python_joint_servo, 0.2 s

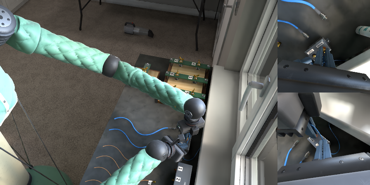R joints 48 11 -66 81 -141 41 9, 870 232 903, 48 64 -60, 80 -60 0, 1. L joints 43 31 -40 81 -133 101 157, 875 291 898, -1 1 -100, 78 62 0, 8. Torso joints 830. Camera 857 -421 1931, -20 65 -73, 96 29 0
right.servo_j([0.830, 0.199, -1.156, 1.408, -2.453, 0.711, 0.152])
right.gripper.move(0.001)
left.servo_j([0.752, 0.536, -0.700, 1.414, -2.324, 1.756, 2.737])
left.gripper.move(0.008)
torso.move(0.830)

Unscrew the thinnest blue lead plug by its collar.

right.servo_j([0.831, 0.198, -1.156, 1.407, -2.453, 0.711, 0.152])
left.servo_j([0.740, 0.528, -0.680, 1.417, -2.339, 1.753, 2.833])
left.gripper.move(0.023)
